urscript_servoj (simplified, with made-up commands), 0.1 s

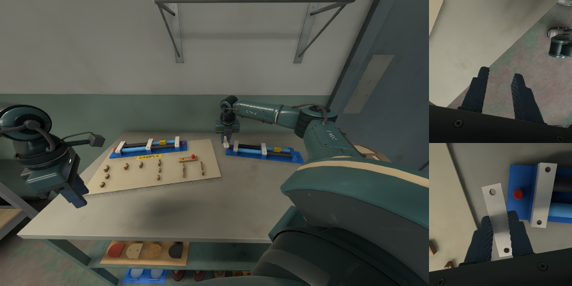R joints 85 66 -88 77 -100 78 46, 528 -494 883, 18 -11 -98, -56 -83 0, 21. L joints 119 15 -120 86 -59 73 139, 486 58 970, 0 1 -100, -99 16 0, 30. Torso joints 340. Base. Head -40 34. Camera 97 -57 1286, 63 -53 -56, -65 -76 0
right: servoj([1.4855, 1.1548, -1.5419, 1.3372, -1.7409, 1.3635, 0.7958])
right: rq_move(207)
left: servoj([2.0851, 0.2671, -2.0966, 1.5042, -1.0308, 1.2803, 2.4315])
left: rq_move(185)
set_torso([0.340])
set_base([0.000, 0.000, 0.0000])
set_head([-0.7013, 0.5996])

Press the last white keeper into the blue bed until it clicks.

right: servoj([1.4682, 1.2974, -1.5306, 1.4018, -1.7326, 1.3533, 0.7707])
right: rq_move(255)
set_head([-0.6999, 0.6000])
